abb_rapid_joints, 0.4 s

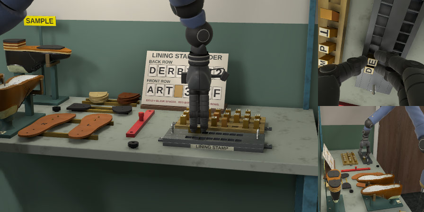R joints 5 132 -45 116 -36 22 -73, 403 -786 852, 5 -1 -100, -100 -3 -5, 11, tips 0 -17 177, 15 15 177, -15 17 178. Torso joints 532. Base. Camera -1084 -784 1294, 96 7 -25, 7 -100 -1
MoveAbsJ [4.7,132.1,-45.3,116.1,-36.1,21.7,-73.2], vmax, fine, tool0;
g_MoveTo 11.2;
Set_thumb [0.0,-17.3,176.5];
Set_index [15.2,15.2,177.4];
Set_middle [-15.2,17.5,178.1];
Set_torso [531.9];
Set_base [0.0,0.0,0.0];

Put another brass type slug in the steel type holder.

MoveAbsJ [4.7,132.2,-45.3,116.3,-35.9,21.1,-73.6], vmax, fine, tool0;
g_MoveTo 11.3;
Set_thumb [0.0,-18.4,176.6];
Set_index [15.2,16.1,177.4];
Set_middle [-15.2,18.4,178.1];
